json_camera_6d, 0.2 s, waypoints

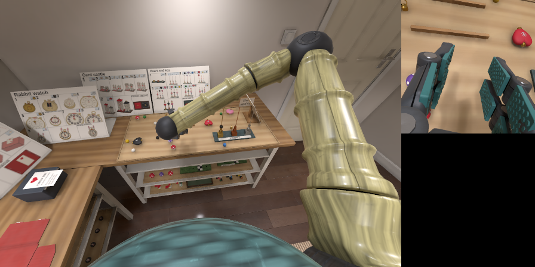R -102 -29 760, 8 -4 100, 100 6 -7, 44. Base. Head -7 45. Camera 651, 0 -71 -71
{"arm": {"position": [-0.102, -0.029, 0.760], "rotation": [0.057, -0.997, -0.047, 0.996, 0.060, -0.072], "gripper": 0.044}, "base": [0.000, 0.000, 0.000], "head": [-0.123, 0.786]}

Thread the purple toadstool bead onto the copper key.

{"arm": {"position": [-0.153, -0.022, 0.779], "rotation": [-0.027, -0.998, -0.050, 0.999, -0.029, 0.035], "gripper": 0.044}, "base": [0.000, 0.000, 0.000], "head": [-0.124, 0.785]}
